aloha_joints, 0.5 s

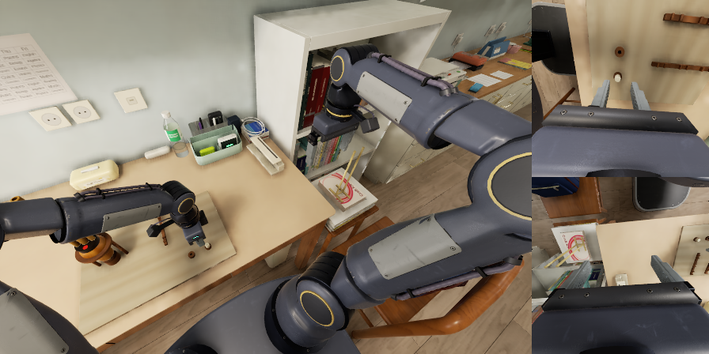R joints -14 -9 -25 95 -23 89 -11, 318 -387 1102, 0 0 -100, 0 100 0, 110. L joints -11 44 25 108 -46 53 -23, 394 15 850, 0 1 -100, 100 0 0, 38. Torso joints 468. Base. Camera 40 -39 1479, 57 -32 -76, -49 -87 0
[-0.193, 0.773, 0.440, 1.878, -0.794, 0.922, -0.407, 0.34, -0.248, -0.152, -0.430, 1.654, -0.407, 1.562, -0.188, 1.00, 0.468, 0.000, 0.000, 0.000]

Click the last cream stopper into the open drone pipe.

[-0.230, 0.842, 0.396, 1.891, -0.848, 0.848, -0.338, 0.34, -0.248, -0.152, -0.430, 1.654, -0.406, 1.562, -0.189, 1.00, 0.468, 0.000, 0.000, 0.000]
